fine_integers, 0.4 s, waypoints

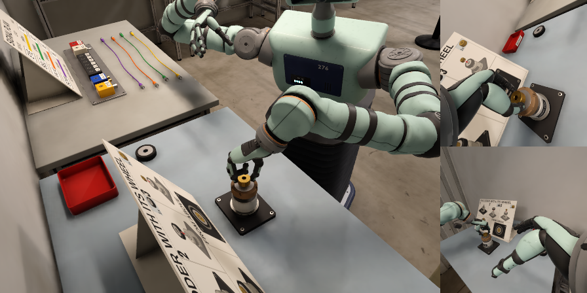R 392 -187 270, 24 75 -62, 97 -22 10, 81, tips 13 -10 103, 18 89 104, 3 90 105. L 629 35 107, 0 1 -100, -60 80 1, 13, tips 13 -22 104, 13 -58 105, 6 -37 55. Base. Camera 1041 287 619, -61 -45 -65, -56 83 -6
39193,-18669,26986,-18970,-15865,-10050,8060,1259,-1032,10330,1784,8897,10429,338,8961,10529,62855,3550,10692,9910,-29811,-98,1263,1254,-2217,10371,1281,-5772,10507,565,-3707,5480,0,0,0

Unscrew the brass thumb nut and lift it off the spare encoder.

39195,-18643,26985,-18988,-15880,-10051,8060,1258,-1031,10331,1784,8896,10429,337,8960,10529,62796,3545,10733,20720,-23583,-27,0,1393,-3259,10105,1419,-4594,10211,564,-3708,5355,2,9,3
